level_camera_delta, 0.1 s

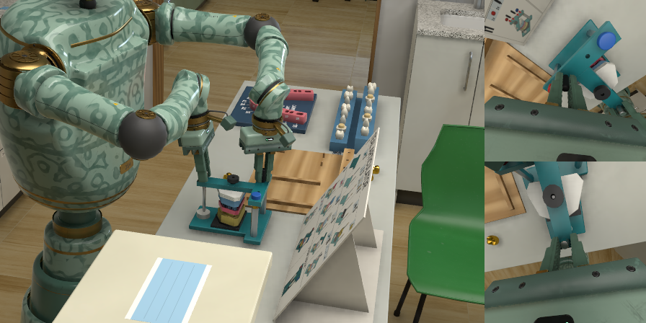R -50 846 1666, 17 98 -4, -21 0 -98, 19. L 85 843 1664, -1 100 3, -95 0 -31, 10. Base. Camera 974, 2 44 90, 100 -4 0

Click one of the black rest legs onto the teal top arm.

R500506500500500500500 L500508500500500500490 B500500500
